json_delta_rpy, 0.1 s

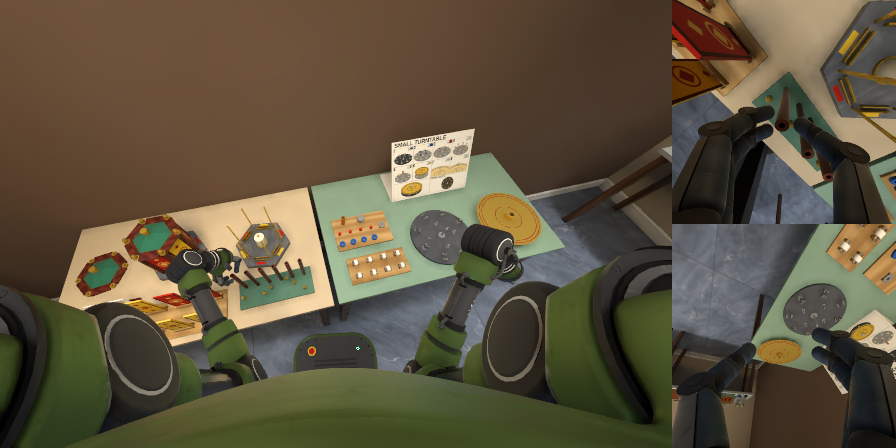R 314 -453 1160, 30 -30 -91, 70 71 0, 61, tips 0 -40 145, 12 38 147, -12 38 147. L 391 363 973, -5 3 -100, 83 -55 -5, 21, tips 0 19 145, 12 -19 146, -12 -19 146. Base. Head -3 60. Camera 98 -4 1823, 50 -3 -87, -5 -100 0

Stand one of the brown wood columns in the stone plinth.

{"right": {"grip": 0.49}, "left": {"position": {"x": -0.1, "y": 0.1, "z": -7.5}, "grip": 0.10, "thumb": {"thumb_x": 0.0, "thumb_y": -1.8, "thumb_z": 0.0}, "index": {"index_x": 0.0, "index_y": 1.6, "index_z": 0.0}, "middle": {"middle_x": 0.0, "middle_y": 1.6, "middle_z": 0.0}}}
